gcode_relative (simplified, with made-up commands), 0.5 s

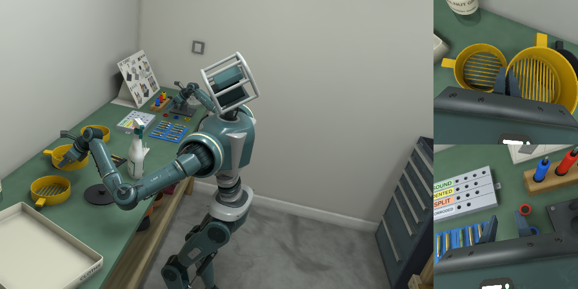R 591 -541 99, 66 9 -74, 15 -99 1, 37. L 598 370 120, 61 20 -77, 30 -95 0, 5. Base. Camera -386 1385 988, 27 -85 -46, -91 -38 15

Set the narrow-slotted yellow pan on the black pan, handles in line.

T1 G91 G1 X-0.4 Y-0.1 Z0.0
T2 G91 G1 X1.2 Y-1.3 Z-6.3 A-0.1 B0.0 C0.2 S0.3
